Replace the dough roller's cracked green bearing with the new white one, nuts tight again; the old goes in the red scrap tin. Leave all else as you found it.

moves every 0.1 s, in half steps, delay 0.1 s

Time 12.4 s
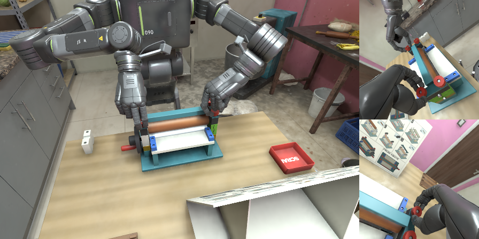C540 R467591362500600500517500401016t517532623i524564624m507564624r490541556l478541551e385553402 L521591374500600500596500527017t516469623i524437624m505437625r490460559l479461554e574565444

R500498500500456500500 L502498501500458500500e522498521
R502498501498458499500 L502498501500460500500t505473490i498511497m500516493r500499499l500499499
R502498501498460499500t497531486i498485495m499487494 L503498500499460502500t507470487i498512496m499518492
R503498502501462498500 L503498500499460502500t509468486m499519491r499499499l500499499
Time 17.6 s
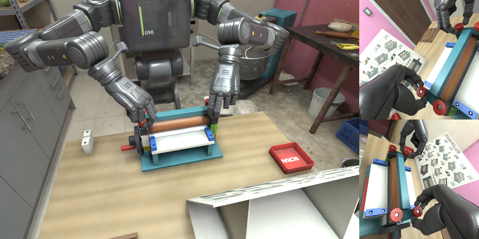C540 R466591362500600500588500453023t515529624i523567625m506567625r491540559l479540554e376558407 L521591374500600501537499593022t515471624i523432625m506435625r490460560l478460555e582563451

R502496501500596500500t500499500i500499500r500500501 L500498500500596500500m500500499
R502496501500600500500 L499498502500600500500
R500496503499590502500t500502500i500498500m501497500r499500506l500499506e556492475 L499496502499590502500t500501501i500501501r500500506l500501505
R500498503499552502500i500496500m501497500 L499496502499552502500i500503501m500499501
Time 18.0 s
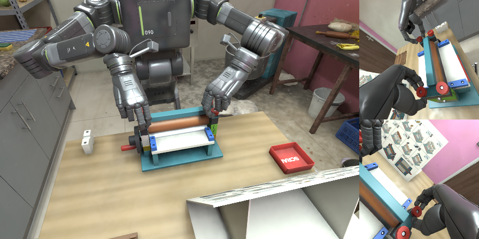C540 R467591362501600501535500406024t515528624i523567625m506566625r491540560l479540554e383563405 L521591374501600501589499545022t515471624i523433625m506435625r490460560l478460555e579562447

Lt500501500i500504500r500500504
Rt501503500i500500499l500500501 L499498504498500499500t500495499i500502499m500501500
R499498504499484502500t501509498i500498499m499497499r500501498l501500498 L501498506498484499500t501487496i500505498m500505498r500500498l501499498
R500498503500444500500t501513496i499495498m499495497r500500497 L502500504500446500500t502483495i499507498m500507497r500500497
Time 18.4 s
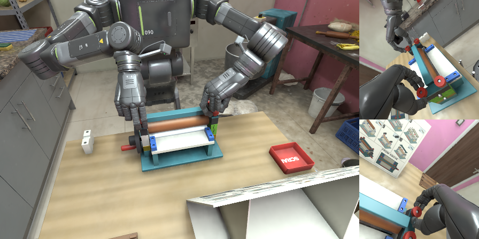C540 R467591362500600500513500401021t515529624i524565625m507564625r490540566l478539560e387562403 L521591374500600500597500524022t515471624i523435625m506434625r490460566l478461560e575561444

R499498502500412500500l501501497 L500498503500412500500t501490497i499505498m500505498r500500497l501499497
R499496502500402500500t501512497i499493499m500494498r500500497e454488518 L498496503500402500500t502490497i499506498m500505498r500500497l501500497
R499496502500402500500t501514496i499491498m500492498r500500497l501500498 L498498503500402500500t502487496i499508498m500506498r500500497e517502518
R499496502500404497500t501515495i499490497m500491497l500500498e488488503 L499498502499404502500t503485495m500507497r500500497l500500498
